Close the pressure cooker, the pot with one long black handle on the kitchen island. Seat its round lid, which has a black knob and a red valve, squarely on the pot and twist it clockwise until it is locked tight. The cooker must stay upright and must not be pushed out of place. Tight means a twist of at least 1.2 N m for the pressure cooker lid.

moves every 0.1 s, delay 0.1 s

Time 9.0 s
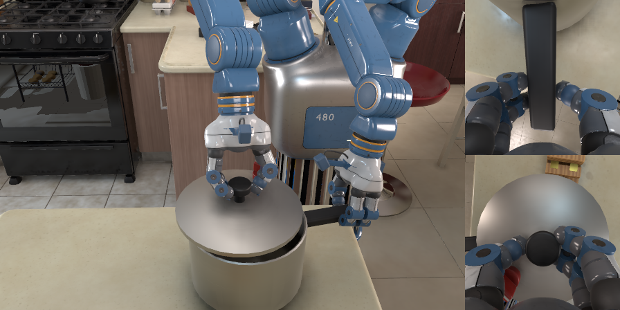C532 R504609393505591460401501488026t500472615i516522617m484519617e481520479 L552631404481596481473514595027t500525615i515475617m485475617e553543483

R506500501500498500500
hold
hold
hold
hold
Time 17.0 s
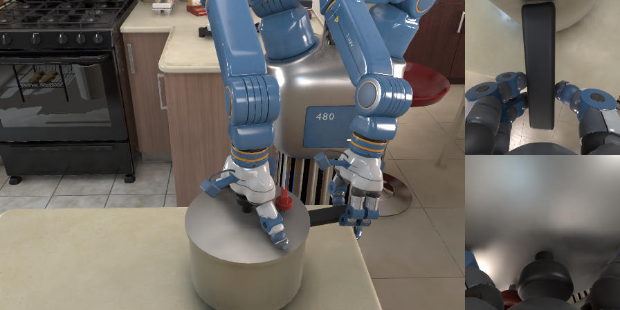C532 R505624392498600500447499585114t500408599i520591602m485593600e496539462 L552631405481596481473514595028t500525615i515474617m485474617e553543483

R501520504500515498500i493494505m497497500
R501520504500515498500i491494505m497497500
R500520503500514498500i489494505m497497500
Ri488495504m497497499
R502520504i486495504m497498499
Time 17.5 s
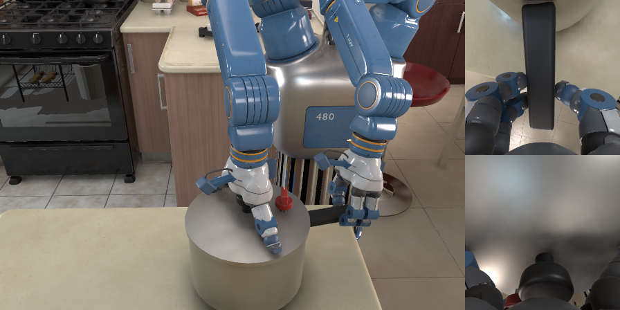C532 R505624392497600500456499590114t500407599i523591602m484593600e496539462 L552631405481596480473514595028t500525615i515474617m485474617e553543483

Rt500507507i485495504m497498499
Ri484495504m498498498
Rm498499498 L500501499
Rt500508507i483496503m499499497
Rt500508508i483496503m499499497
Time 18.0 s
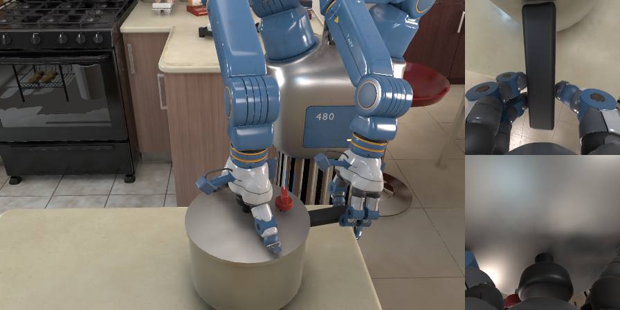C532 R505624392497600500456499590114t500408599i520591602m483594600e496539462 L552631404481596480473514595027t500525615i515474617m485474617e553543483

Rm500499497
R501518504t500508507i485494503m500499497 L499500500t500497499i500505498m500505498
R501511504i486493504m500499497 Lt500499500i500501500m500501500
R501500503t500509508m500499497 L499499501t500501500i500499500m500499500
R500484503i489493504m500500497 Lt500502500i500498500m500498500
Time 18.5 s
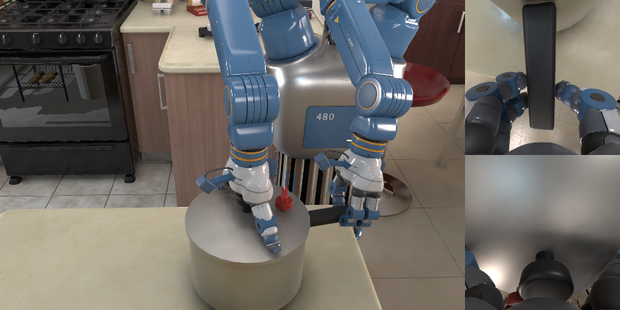C532 R505623392499600500459499591114t500410602i506590603m484593600e496538462 L552631404481596481473514595029t500526616i515474618m485474618e553543483

R499468503i494495503m501499501 Lt500502500i500498500m500498500
R499457502t500499500i505500501m501498502 L500500501t500503500i500497500m500497500
R501455504498502500500t500495496i510503499 L501496501t500508500i500493500m500493500
R503456509494501501500t500494494i510504497 L501487500t500513500i500488500m500488500
R504460515491501502500i506504497 L502476502t500517500i500484500m500484500
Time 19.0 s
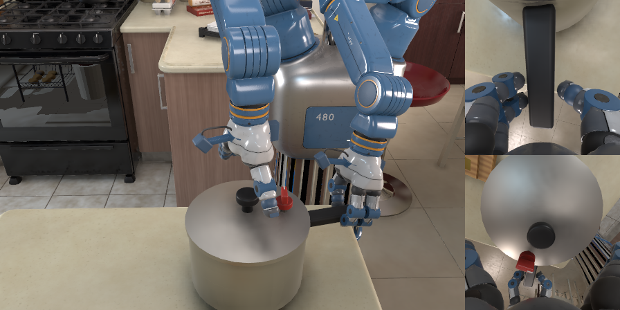C532 R506602394499600496463503593114t500411603i510588605m484589604e494523469 L552628404481596481473514595043t500533616i515467618m485467618e553541484

R505466522487501503500t500497497i505503498 L507466506t500514500
R505473525486500503500m500503497 L513460509
R505479523487500503500 L519462513
R505485518490500502500m500502498 L518469512
R504491512493500501500 L513479509
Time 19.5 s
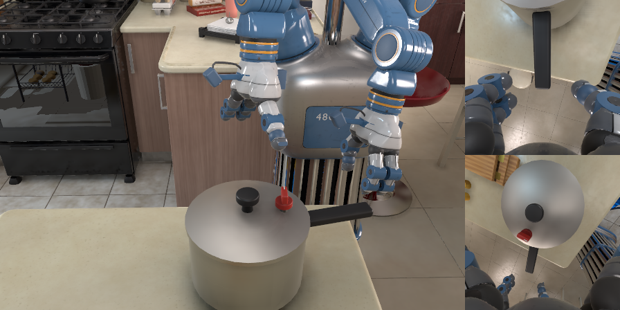C532 R508588405494596474463522590114t500408600i515591602m484591603e492505485 L558611409480596480473514595068t500546616i515455618m485455618e553529488

R501495507496500501500 L508488505
L503495502
hold
L500500500
hold
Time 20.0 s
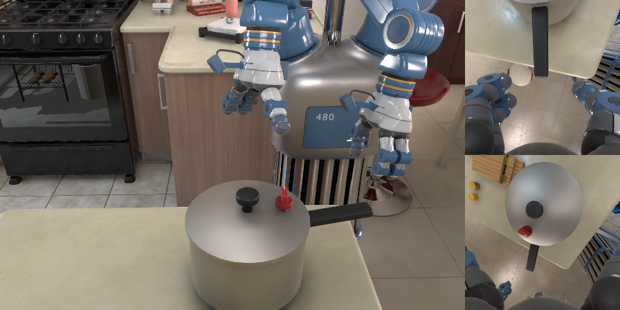C532 R508586408493595469462526589114t500408600i515591603m484591603e492500491 L561606411481596481473514595069t500547616i515455618m485455617e554524491

hold
hold
R500500500 L500501500
R500500499
hold
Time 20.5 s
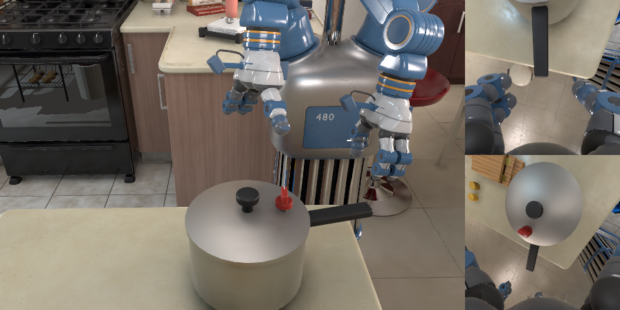C532 R508586407493595469462526589114t500408600i515591603m484591603e492500490 L561606411481596481473514595069t500547616i515455618m485455617e554524491

hold
R500500501
hold
hold
hold
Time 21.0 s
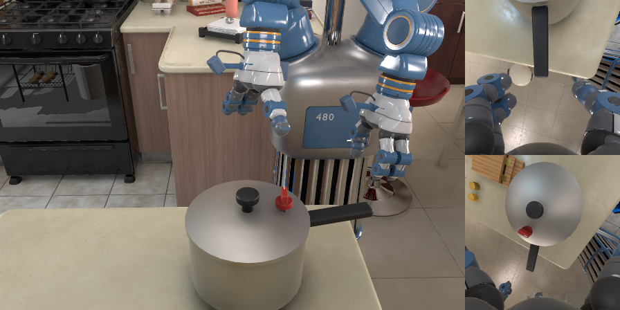C532 R508586407493595469462526589114t500408600i515591603m484591603e492500490 L561606411481596481473514595069t500547616i515455618m485455617e554524491

hold
hold
hold
hold
hold
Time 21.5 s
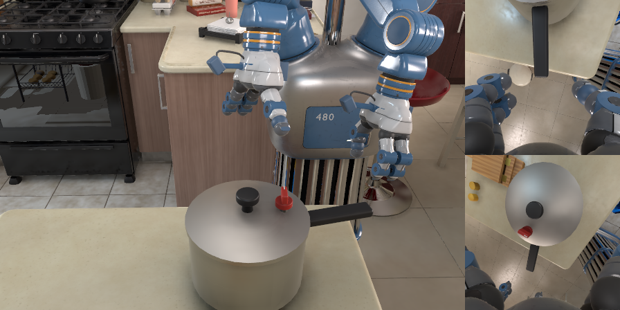C532 R508586407493595469462526589114t500408600i515591603m484591603e492500490 L561606411481596481473514595069t500547616i515455618m485455617e554524491

hold
hold
hold
hold
hold
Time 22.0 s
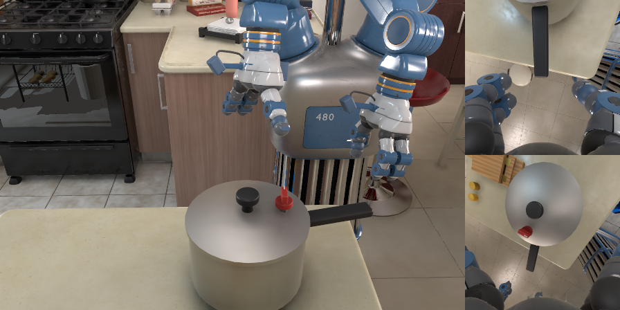C532 R508586407493595469462526589114t500408600i515591603m484591603e492500490 L561606411481596481473514595069t500547616i515455618m485455617e554524491

done
